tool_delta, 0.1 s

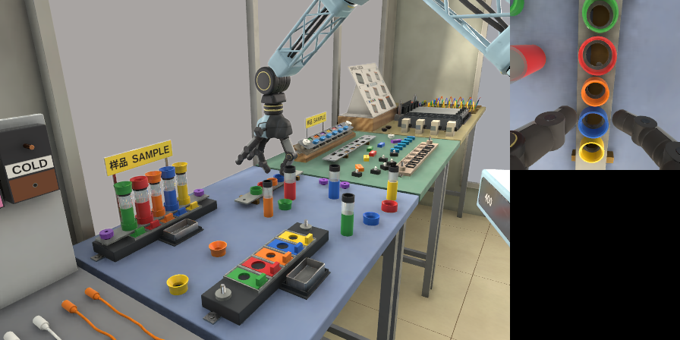R 50 356 1113, 0 100 0, -81 0 58, 37, tips 0 -32 176, 30 124 157, 0 29 178, -30 125 157. Base. Camera 426, -1 31 95, 100 4 0

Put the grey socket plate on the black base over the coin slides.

R500500507500500500493t500505500i500501500m500495500r500499500 B500500500
